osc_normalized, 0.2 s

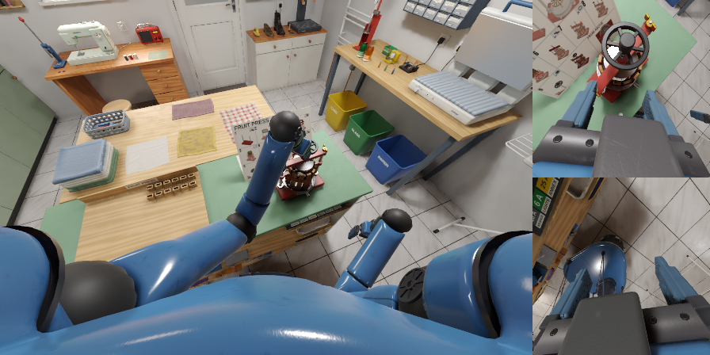R 300 -400 918, 0 0 -100, -34 -94 0, 94. L 540 -110 1190, 42 -30 -86, -59 -81 -1, 69. Base. Camera 102 0 1672, 56 1 -83, 1 -100 0

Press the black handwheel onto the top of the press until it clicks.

[0.000, 0.000, 0.000, 0.000, 0.000, 0.000, -1.00, -0.202, 0.143, 0.001, -0.084, -0.122, 0.000, -0.46, 0.000, 0.000, 0.000]
